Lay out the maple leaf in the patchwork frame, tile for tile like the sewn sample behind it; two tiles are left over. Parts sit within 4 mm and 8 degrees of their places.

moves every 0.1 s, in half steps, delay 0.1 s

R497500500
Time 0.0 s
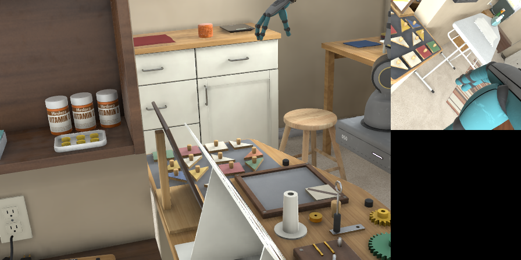C521 R561568629500600500405500468080t513490603i518589604m503590605e647530594

B504497505
B515490518
B528482533
B536478541
B533480538
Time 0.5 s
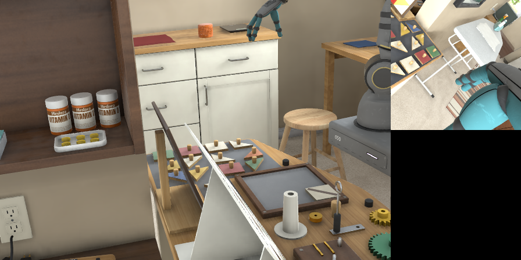C521 R551568625500600500407500463080t513490603i518589604m503590605e641530596

B521487526
hold
hold
hold
hold
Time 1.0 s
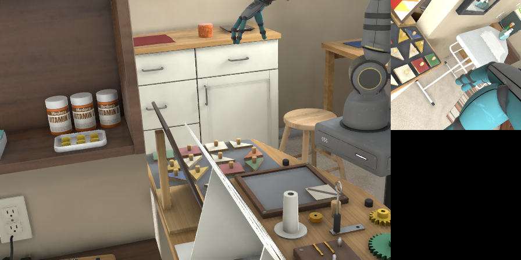C521 R541568621500600500410500457080t513490603i518589604m503590605e631530597

R497500500
hold
hold
hold
Ri501500500
Rm501500500
Ri502500500m502500500
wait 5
R497504500
R497516500e500514500
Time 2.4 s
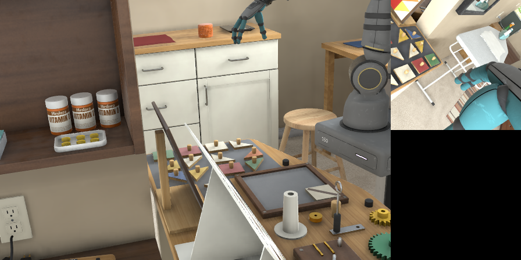C521 R541568621500600500410500457080t513490603i520589604m505590605e631530597

R497532500e500532500
R499550499e500548500
R499566499e501556499
R499566499e501558499
R499566501e500558500
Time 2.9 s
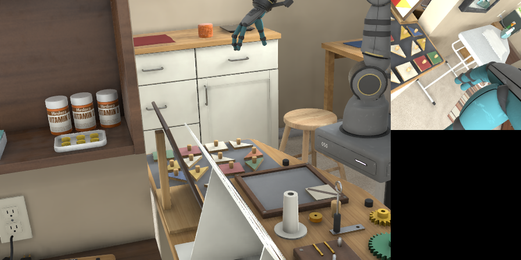C521 R541574621500600500410500457080t513490603i520589604m505590605e631535597

R499560501e500558500
R499558501e500558500
R499556499e500558500
R499558499e500558500
R499556499e500558500
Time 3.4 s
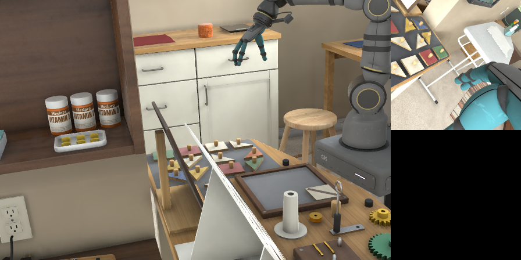C521 R541586621500600500410500457080t513490603i520589604m505590605e631546597

R497548500e499558501
R497532500e499548501
hold
hold
R500504500
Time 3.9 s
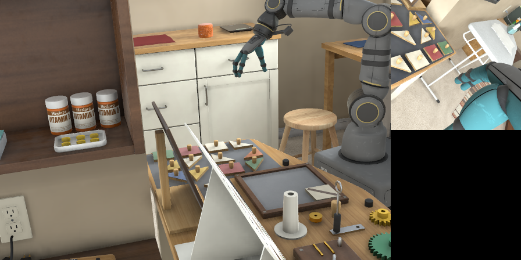C521 R541594621500600500410500457080t513490603i520589604m505590605e631556597

hold
hold
hold
R496504496t500501500i500497501m500499500
R493510487t500506501i500491501m500493500
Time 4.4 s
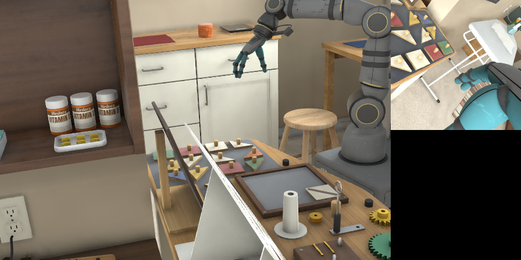C521 R541594621500600500410500457080t513490603i520589604m505590605e631557597

R487524468t500511501i500486501m500488500
R478542445500502500500t500515501i500488500m500488500
R468564418t500513500i500490500m500488500
R459582399500504500500t500512500i500489500m500488500
R455592386500504500500t500512500i500489500m500488500
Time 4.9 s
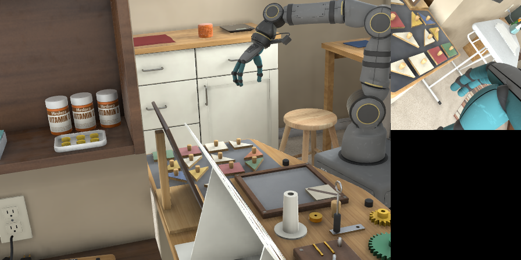C521 R537603611500600500409500458052t513507605i520570606m505572605e632557596

R453596379500504500500t500513500i500489500m500488500
R455596380500504500500t500511500i500495500m500488500
R458592386500504500500t500505500i500494500m500495500
R464586403499504501500t500503500i500495500m500495500
R469576423t500502499i500497499m500498499
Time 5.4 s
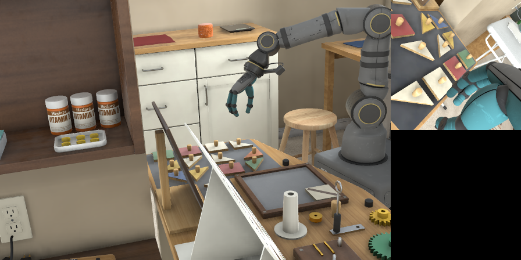C521 R529620589501600500408501461026t513520605i520558606m505559605e627557596

R478562448t501511497i500494498m500493498
R488546469t500502500i500498500m500499500
R494528486t501507498i500495499m500497499
Rt499496501i500502501m500502501
R499506499
